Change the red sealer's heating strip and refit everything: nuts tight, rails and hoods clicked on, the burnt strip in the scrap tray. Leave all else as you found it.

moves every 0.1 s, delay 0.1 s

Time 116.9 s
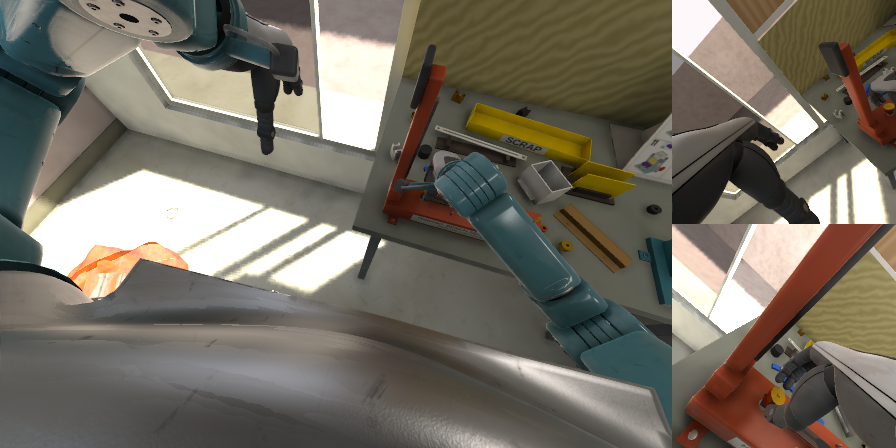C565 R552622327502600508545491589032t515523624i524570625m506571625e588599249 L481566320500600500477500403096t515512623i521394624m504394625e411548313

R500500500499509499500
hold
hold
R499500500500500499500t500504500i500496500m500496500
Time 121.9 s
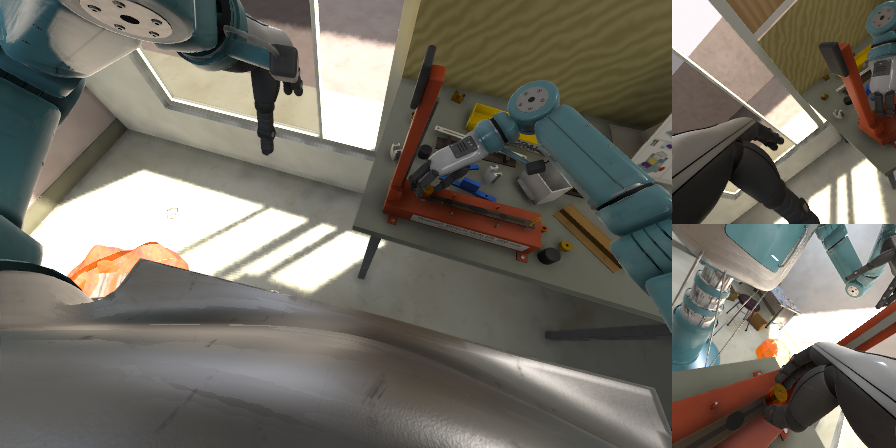C565 R552622326485599498402484489034t515522624i524570626m507571625e600572269 L481566320500600500477500403096t515512623i521394624m504394625e411549313

R500499499501551501500t500501500
R499499499501547501500m500499500
R497499498501544501500e509512468
R497499498500543501500
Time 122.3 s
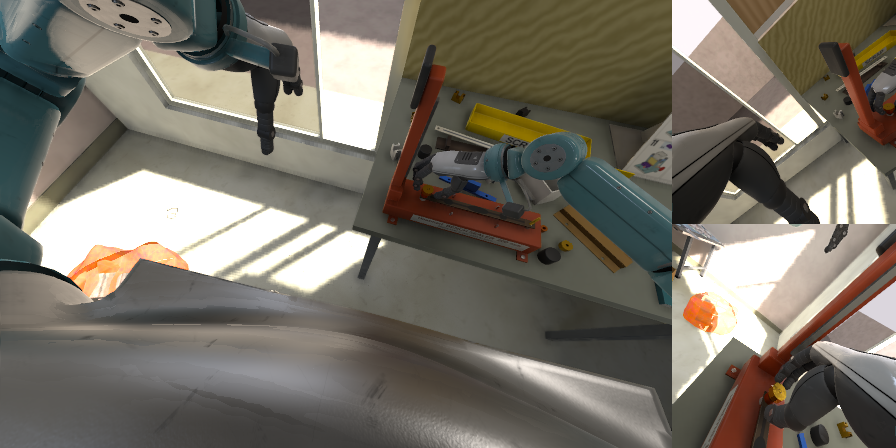C565 R552622326488599509420484558032t515523624i524570626m507571625e615576250 L481566320500600500477500403096t515512623i521394624m504394625e411549313

R498499500498545499500
R499499502496549498500e473532496
R499499503496553498500
R500500502496557499500
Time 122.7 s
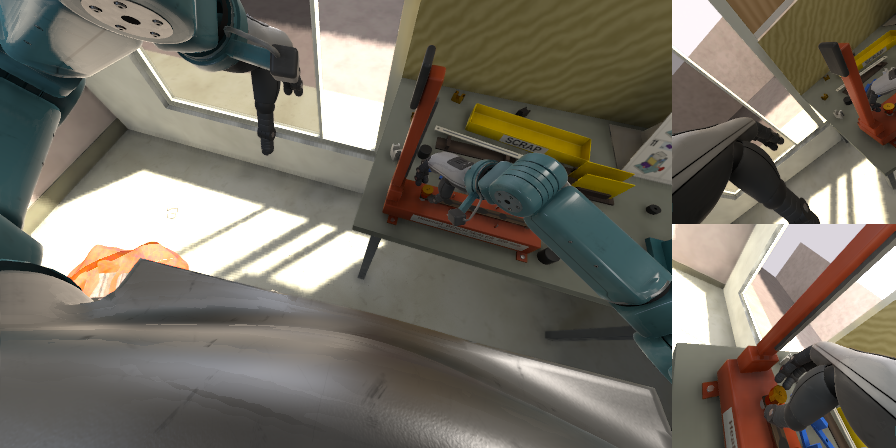C565 R552622326496599511474489596032t515523624i524570626m507570625e610586243 L481566320500600500477500403096t515512623i521394624m504394625e411549313

R501500501498560499500
R501500501499561499500e439522525
R499500499499549499500
R498499499499526499500
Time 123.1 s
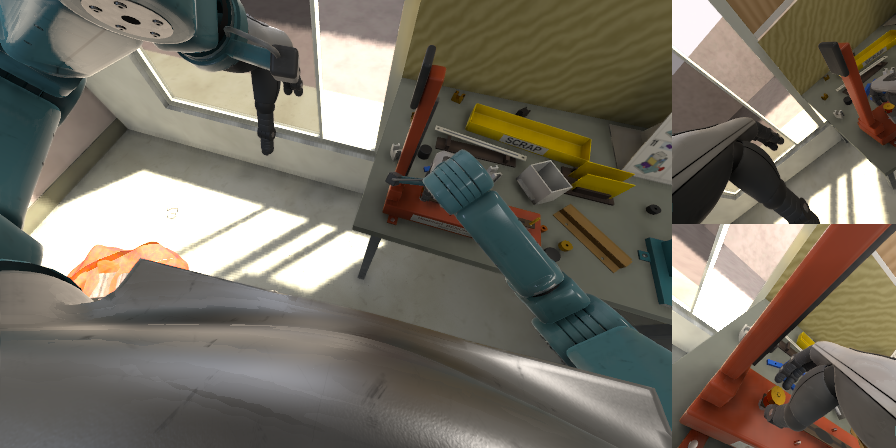C565 R552622327504600508555491583032t515523624i524570626m507570625e587599250 L481566320500600500477500403096t515512623i521394624m504394625e411549313

hold
hold
hold
R500501500500500500500t500505500i500493499m500495500
hold
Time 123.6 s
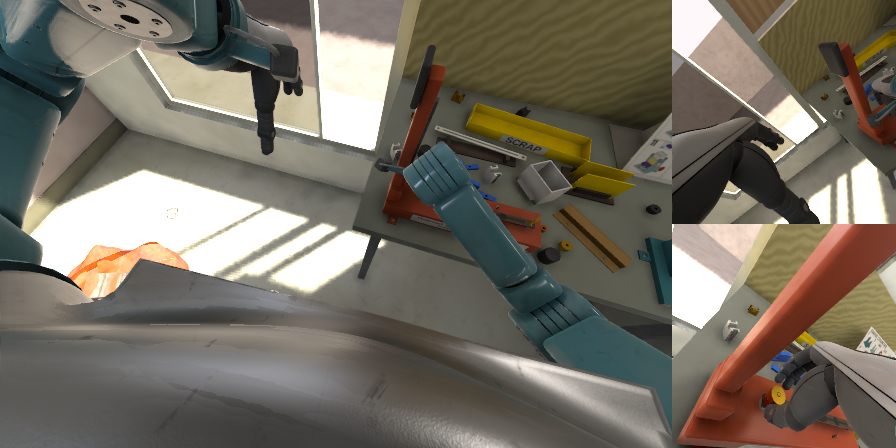C565 R552621326506600506566491575032t515523624i524570626m507570625e580600253 L481566320500600500477500403096t515512623i521394624m504394625e411549313

Ri500493500m500495500
Rt500499500i500495500m500495500
Rt500499500i500495500m500495500
Ri500494500m500495500
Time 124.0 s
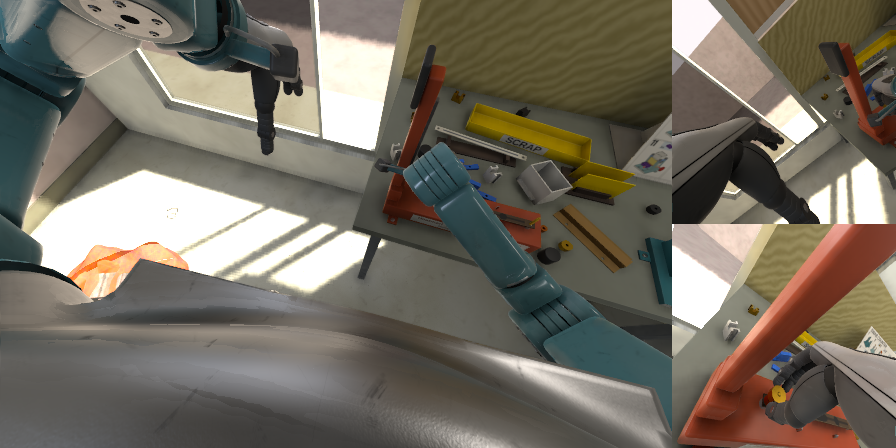C565 R552622326506600507566491575022t515526625i524562626m507565625e580600253 L481566320500600500477500403096t515512623i521394624m504394625e411549313

Ri500499500m500495500
Rm500495500
Rt500504499i499497499m499499499
Rt501508498i499494498m499498498
Rt501510498i499493498m499497498
Rt500508499
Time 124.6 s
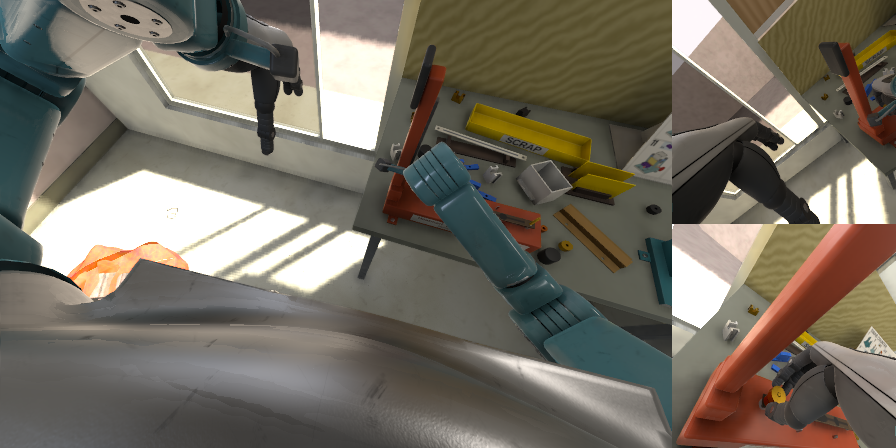C565 R552622326506600506566491575018t515527624i524560626m506560625e580600253 L481566320500600500477500403096t515512623i521394624m504394625e411549313

R500500500500489500500
R500500501500466500500
R500500500500448500500e555484480
R500500499500441500500
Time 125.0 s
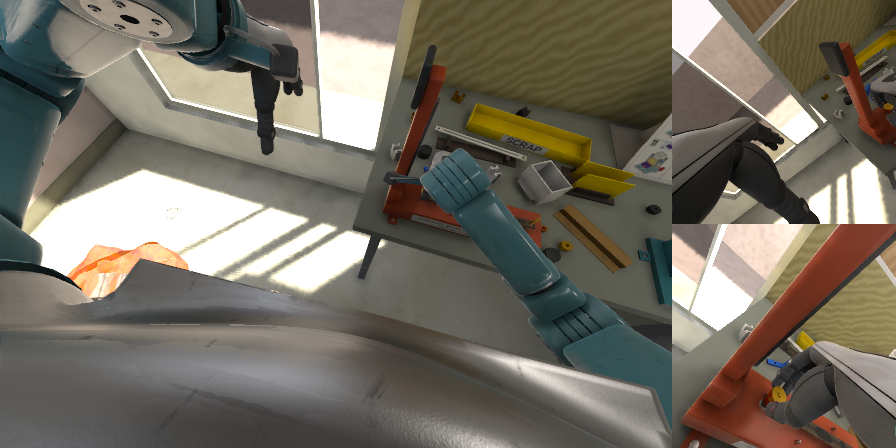C565 R552622327504600508539492592017t515527625i524559625m506559625e586599250 L481566320500600500477500403096t515512623i521394624m504394625e411549313

R500500499500441501500t501510498
R500500499500443501500t501510497i498493498m500496498
R501501499500446501500
R501501500499448501500
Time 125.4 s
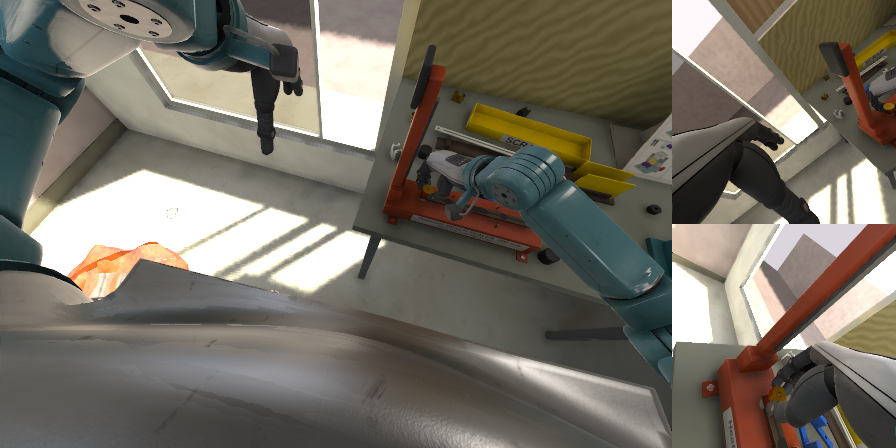C565 R552622326497600508457492590017t515528624i524560626m506560625e608587245 L481566320500600500477500403096t515512623i521394624m504394625e411549313

R501501500499450501500m500495498
R501500500500450501500
R501500500500449501500
R501500500500446500500
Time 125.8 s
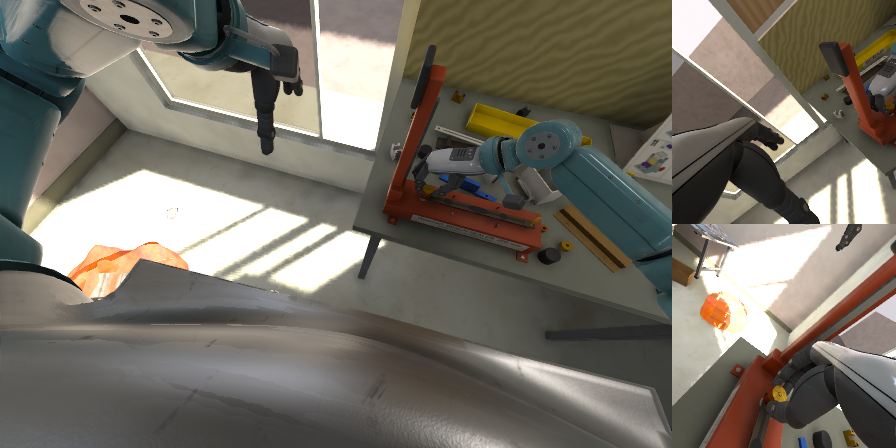C565 R552622326492600503408492538017t515528624i524560626m506560625e612577253 L481566320500600500477500403096t515512623i521394624m504394625e411549313

R501500500500443500500
R501500500500441500500e457478553
R501500500500440499500
R501500500500440499500
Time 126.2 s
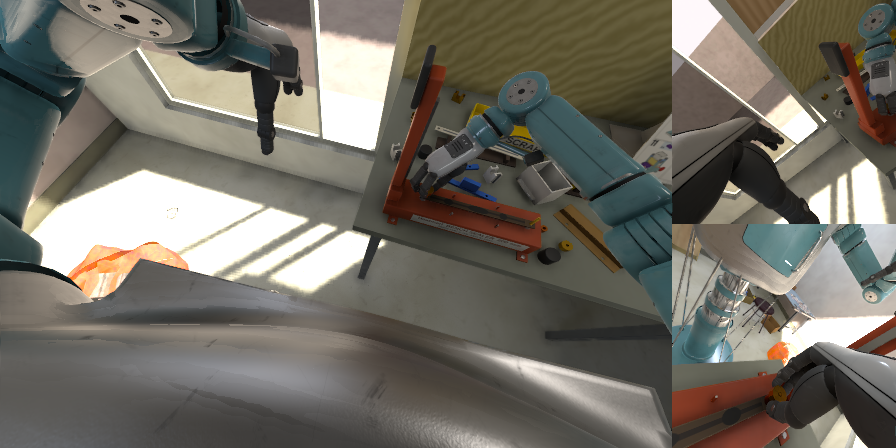C565 R552622326491600496410491457017t515528624i524560626m506560625e598571272 L481566320500600500477500403096t515512623i521394624m504394625e411549313

R501500500500441499500t500509498
R501499500500454499500t499507499
R501499500500477499500t499506499i499493498m500497499
R501500501500494500500i499494498
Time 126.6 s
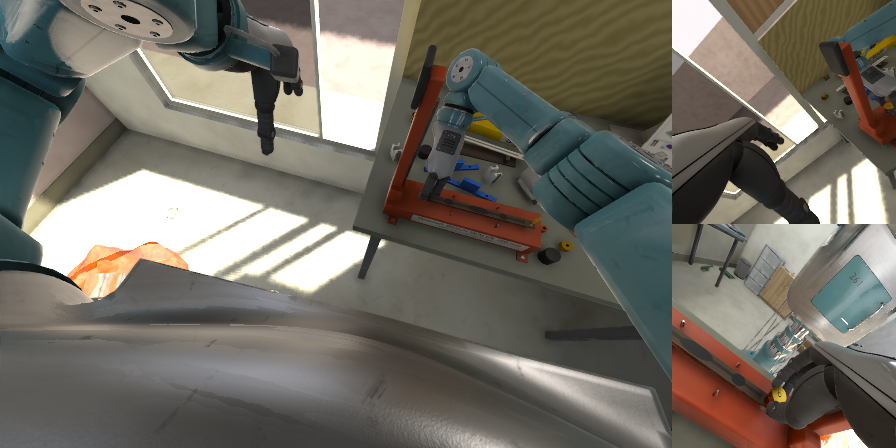C565 R552621325497600492463491408017t515527624i524559626m506560625e574562287 L481566320500600500477500403096t515512623i521394624m504394625e411549313

R501500501
Rt501508498m500496498
R501500501500498500500t501504499i499497499m500498499
R501500500500494500500t500499500i500499500m500499500
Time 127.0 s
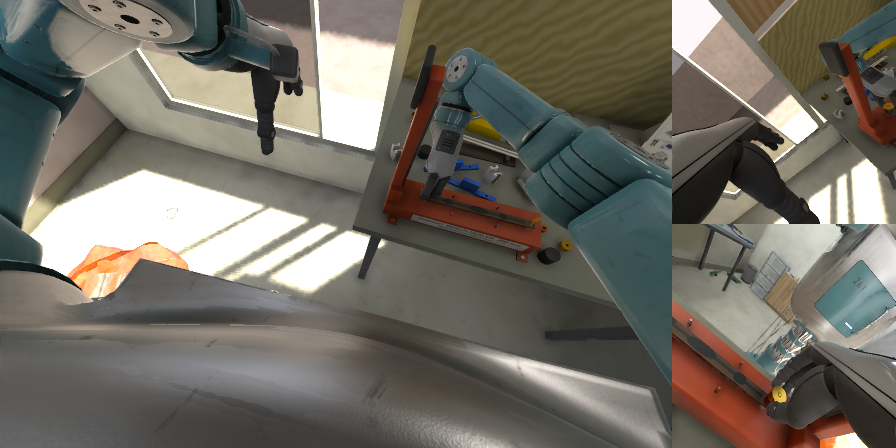C565 R552621326497600492465491407017t514527624i524559626m506560625e571561288 L481566320500600500477500403096t515512623i521394624m504394625e411549313

Ri500501500m500501500
R500500501500503500500t500498500i500501500m500502500
R501501501500519500500t500498500i500502500m500503500
R501501500499540501500t500497500i500502500m500503500e545513484
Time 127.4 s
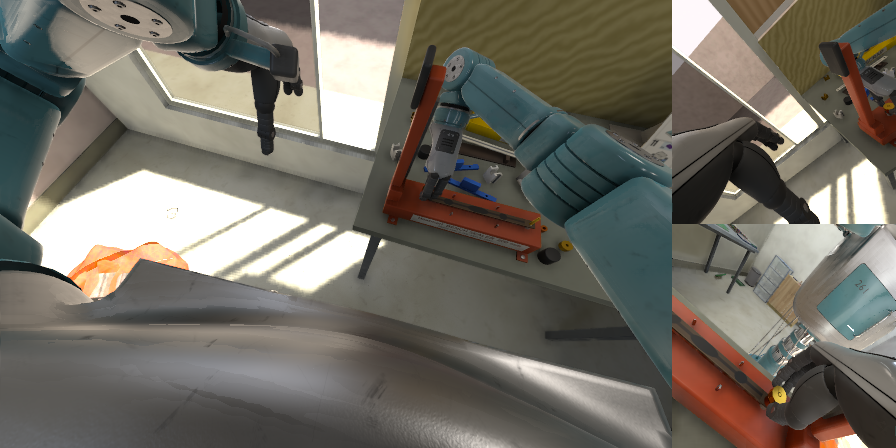C565 R552621326497600492464491407021t514526624i525562626m506563626e570561288 L481566320500600500477500403096t515512623i521394624m504394625e411549313

R501501500498554503500t501495500i500511499m500508500
R501500500496559505500t501497500i500511499
R501500500497560506500t501500500i499508499m500505500e560526450
R501500499499560504500i499501500
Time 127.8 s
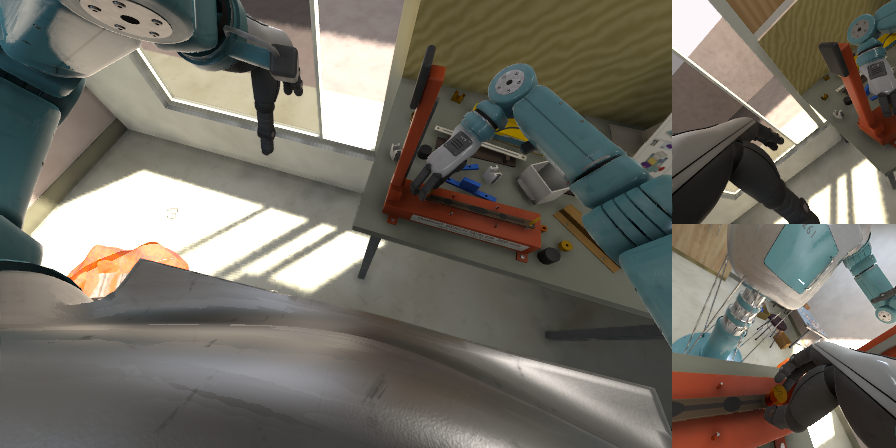C565 R552622326487599494410486458034t514522624i525571625m506570626e591569278 L481566320500600500477500403096t515512623i521394624m504394625e411549313

R501499498500558503500
R500499499501553502500i500498500
R499500499501549501500
R498500498500546501500e516507466
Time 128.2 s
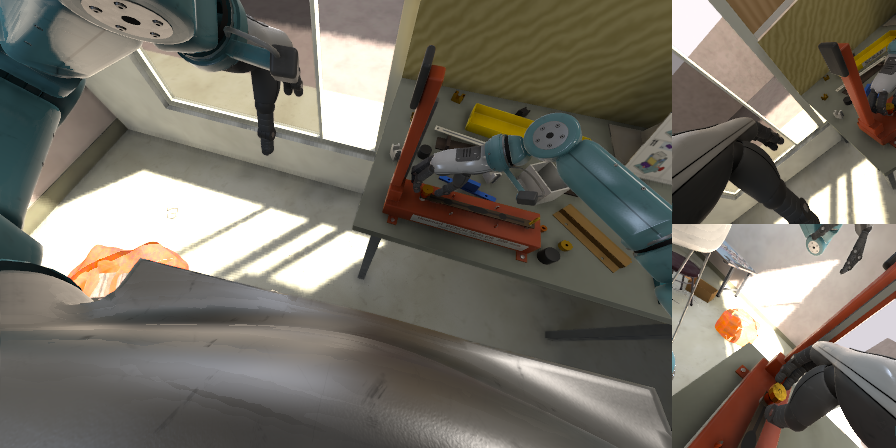C565 R552622326486599506408484536032t515523624i524571625m506571626e611576256 L481566320500600500477500403096t515512623i521394624m504394625e411549313

R497499498500543501500
R497499499500543500500e494521481
R498500501497547499500
R499500502495551498500
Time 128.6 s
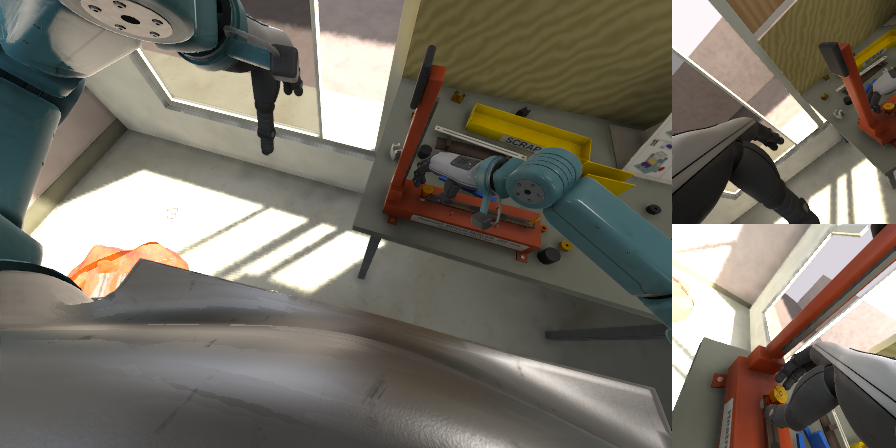C565 R552622326492599512448485584032t515523624i524570625m506571626e614580244 L481566320500600500477500403096t515512623i521394624m504394625e411549313

R501499503496555498500
R501499502497559499500
R500500501498561500500
R500500500499558499500
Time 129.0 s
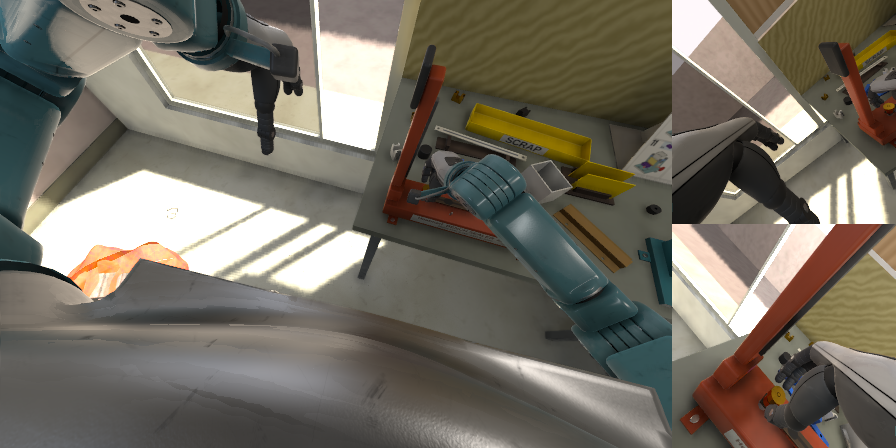C565 R552621327501600509526491596032t515523624i524570625m506571626e598595247 L481566320500600500477500403096t515512623i521394624m504394625e411549313

R499500499499538499500
R499500499499515499500e485500509
hold
hold
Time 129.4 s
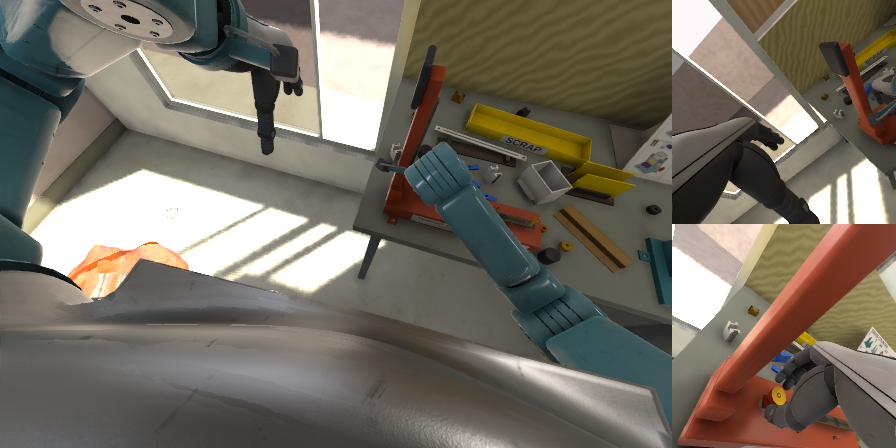C565 R552621326505600507565491575032t515523624i524570625m506571626e581600253 L481566320500600500477500403096t515512623i521394624m504394625e411549313

hold
hold
Rt500505500i500495500m500494499
hold
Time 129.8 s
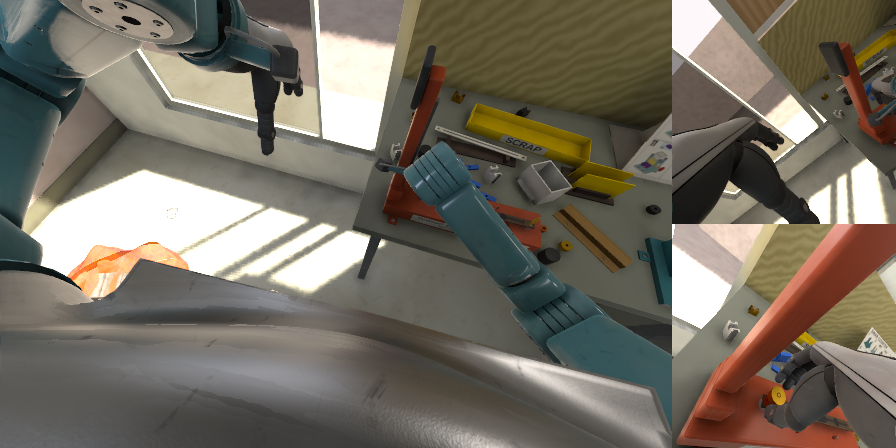C565 R552622326506600506565492575032t515523624i524570625m506571626e581599254 L481566320500600500477500403096t515512623i521394624m504394625e411549313

Rm500494500
Rt500499500i500495500m500495500
R500500500i500495500m500496500
Ri500495500m500495500
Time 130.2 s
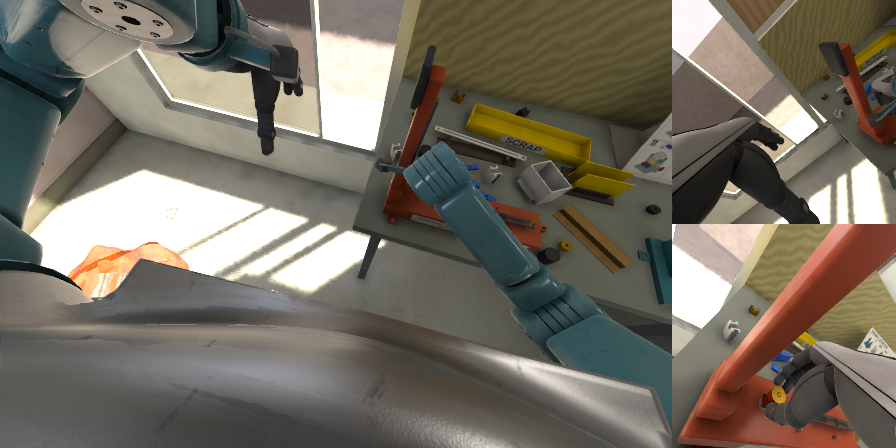C565 R552622326506600506565492575023t515525625i524564625m506563625e581599254 L481566320500600500477500403096t515512623i521394624m504394625e411549313

Ri500495500m500495500
Ri500495500m500495500
Rt501503499i500499499m500499499
Rt501508499i499498499m500498499
Rt501511498i499497498m500497498
Rt501509498
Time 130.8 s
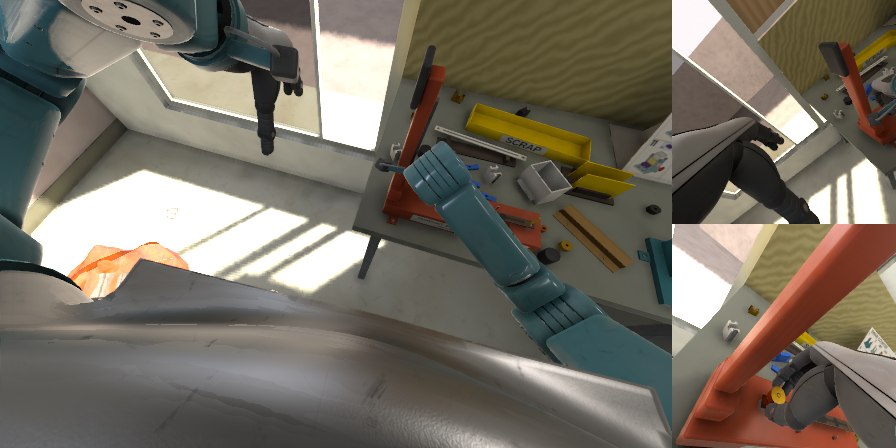C565 R552622326506600506565492575019t515526624i524560625m506560625e581599254 L481566320500600500477500403096t515512623i521394624m504394625e411549313

R500500500500490500500t500506499
R500501501500467500500
R500501500500448500500e555485479
R500500499500441500500t500507498
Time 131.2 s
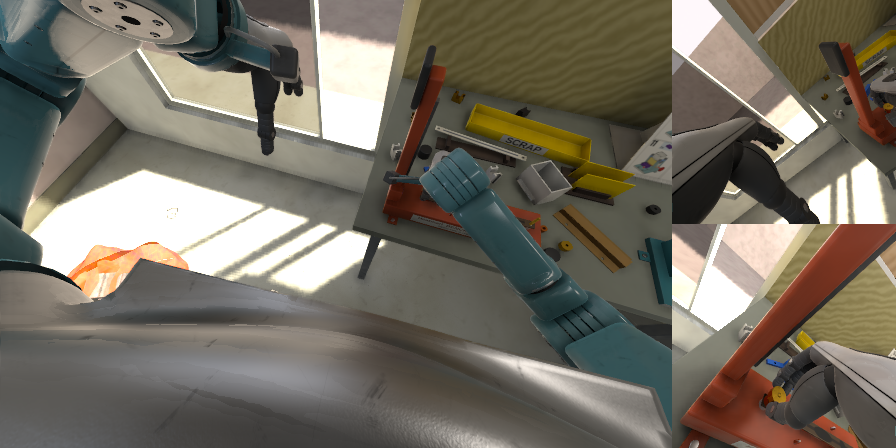C565 R552622327504600508539492592018t515526624i524560625m506559625e587598251 L481566320500600500477500403096t515512623i521394624m504394625e411549313

R500501499500441501500t500508498
R500501499499443501500t500509498i499495499m500496498
R500501499499446501500
R501501500500449501500m500495498
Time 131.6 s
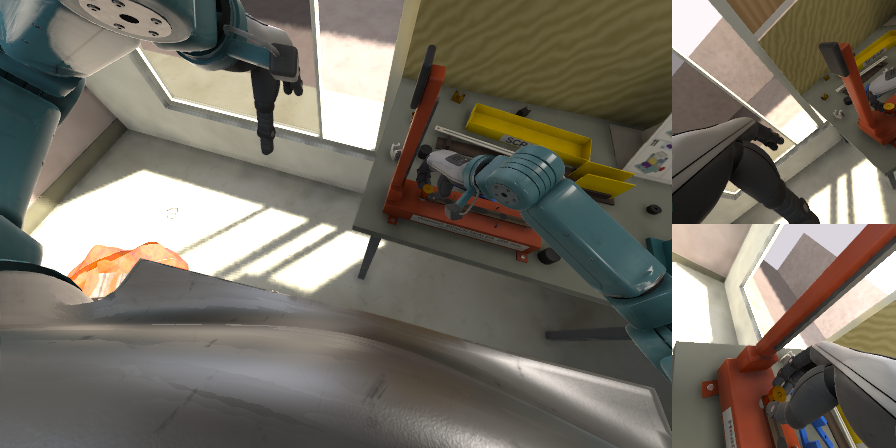C565 R552621326498600507457492590018t515528624i524561625m506560625e608586246 L481566320500600500477500403096t515512623i521394624m504394625e411549313

R501501500500451501500
R501501500500452501500t501508498
R501501500499450501500
R501501501499447500500
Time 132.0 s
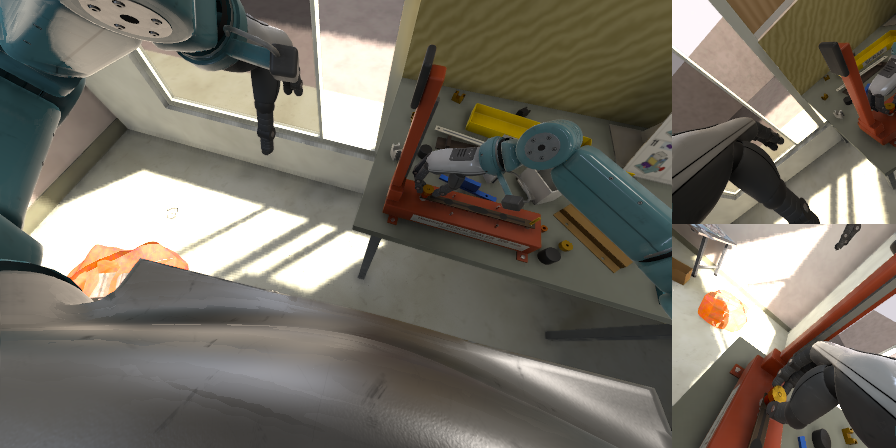C565 R552621326492600504408492539018t514528624i524560625m506560625e612576253 L481566320500600500477500403096t515512623i521394624m504394625e411549313

R501501500500443500500
R500500500500441500500
R500500500500440500500
R501501500500440499500
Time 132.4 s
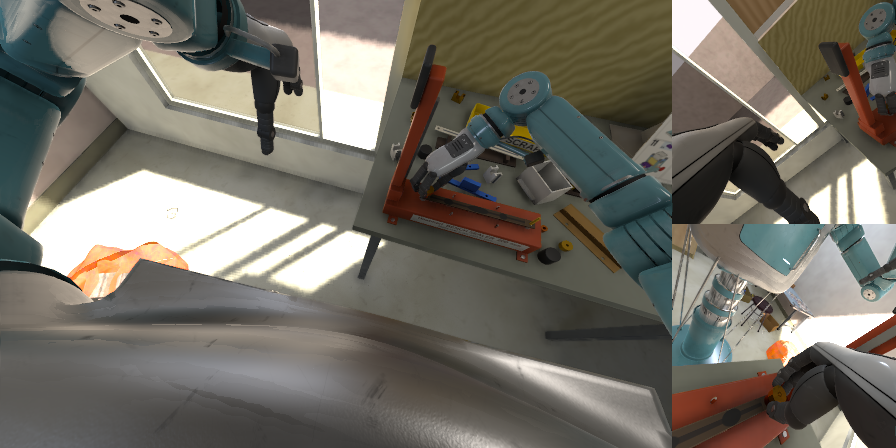C565 R552621326492600496409491458018t514528624i524560625m506560625e598572272 L481566320500600500477500403096t515512623i521394624m504394625e411548313

R501501500500441499500
R501499500500452499500
R501497500500474499500
R501495501e494492503
